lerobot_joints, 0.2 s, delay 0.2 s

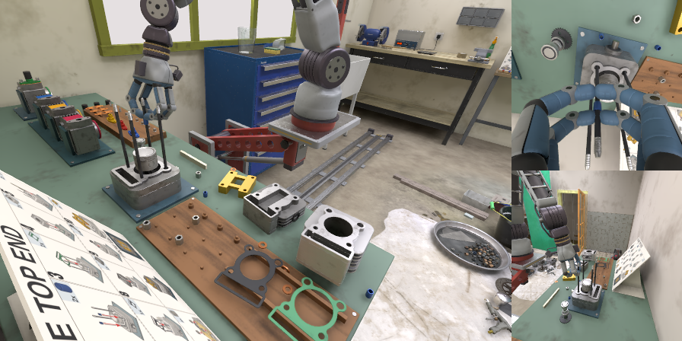R joints 114 24 112 21 31 -145, 107 -531 181, 7 -30 -95, 97 25 -1, 0, tips 18 -8 130, 18 5 130, -18 10 129, -18 -9 129. Torso joints 395. Camera 717 -840 445, -53 66 -53, 75 66 7
{"j1.pos": 113.5, "j2.pos": 24.0, "j3.pos": 112.4, "j4.pos": 21.0, "j5.pos": 30.8, "j6.pos": -144.7, "grip.pos": 0, "thumb_x.pos": 18.4, "thumb_y.pos": -7.6, "thumb_z.pos": 130.3, "index_x.pos": 18.4, "index_y.pos": 5.4, "index_z.pos": 130.2, "middle_x.pos": -18.4, "middle_y.pos": 10.1, "middle_z.pos": 129.2, "ring_x.pos": -18.4, "ring_y.pos": -8.7, "ring_z.pos": 129.4, "t1.pos": 394.8}

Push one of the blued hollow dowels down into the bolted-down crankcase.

{"j1.pos": 113.4, "j2.pos": 28.3, "j3.pos": 114.1, "j4.pos": 24.4, "j5.pos": 25.7, "j6.pos": -148.8, "grip.pos": 0, "thumb_x.pos": 18.4, "thumb_y.pos": -6.9, "thumb_z.pos": 129.2, "index_x.pos": 18.4, "index_y.pos": 3.6, "index_z.pos": 129.2, "middle_x.pos": -18.4, "middle_y.pos": 6.1, "middle_z.pos": 128.9, "ring_x.pos": -18.4, "ring_y.pos": -4.6, "ring_z.pos": 128.9, "t1.pos": 394.5}
